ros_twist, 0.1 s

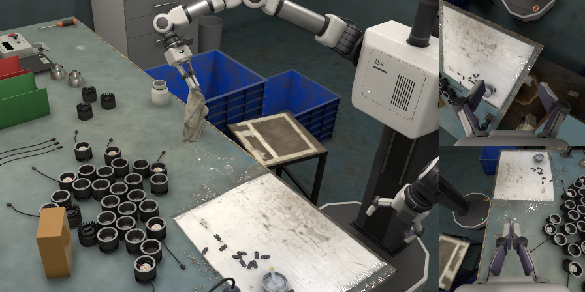R 608 -424 278, -6 71 -70, 100 9 0, 2. L 538 324 210, 0 -34 -94, -34 88 -32, 96. Camera 1404 721 1060, -50 -63 -59, -80 60 4

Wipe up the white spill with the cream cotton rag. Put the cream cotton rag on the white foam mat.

right_twist: {linear: {x: 0.003, y: -0.001, z: -0.087}, angular: {x: 0.00, y: 0.00, z: 0.00}}
right_gripper: {position: 0.001}
left_twist: {linear: {x: 0.000, y: 0.000, z: 0.000}, angular: {x: 0.00, y: 0.00, z: 0.00}}
left_gripper: {position: 0.096}
